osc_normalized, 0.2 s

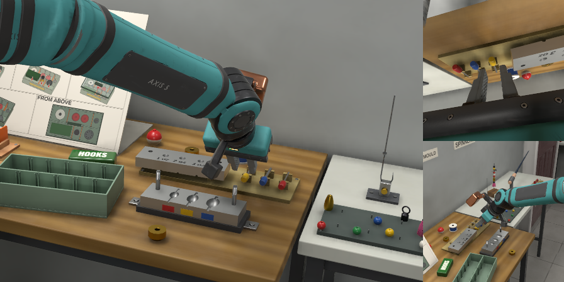R 757 31 56, 60 24 -77, -37 93 0, 23. Camera -188 -631 581, 73 57 -39, 64 -77 6

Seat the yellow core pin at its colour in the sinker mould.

[0.022, 0.012, -0.077, 0.000, 0.000, 0.000, 0.59]
